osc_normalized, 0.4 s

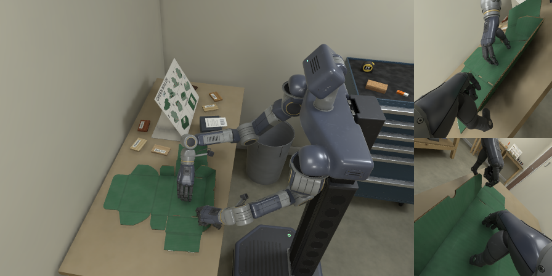R 501 -4 16, 1 1 -100, -4 100 1, 81, tips 15 -1 124, 21 94 126, 5 94 125, -13 96 122, -28 96 106. L 402 169 39, 18 -7 -98, -91 38 -19, 30, tips 16 -16 107, 16 -78 107, 6 -44 74, -10 -40 66, -21 -39 59. Base. Camera 349 957 1241, 6 -73 -68, -99 -10 2

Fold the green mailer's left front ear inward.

[0.000, 0.000, 0.000, 0.000, 0.000, 0.000, -0.36, 0.000, 0.027, 0.003, 0.000, -0.009, 0.001, 0.000, 0.000, 0.000, 0.000, 0.000, 0.000, 0.000, 0.000, 0.000, 0.003, 0.000, -0.062, 0.000, 0.000, 0.000, 0.37, 0.000, 0.000, 0.000, 0.000, 0.000, 0.000, 0.000, 0.000, 0.000, 0.000, 0.000, 0.000, 0.000, 0.000, 0.000, 0.000, 0.000, 0.000]
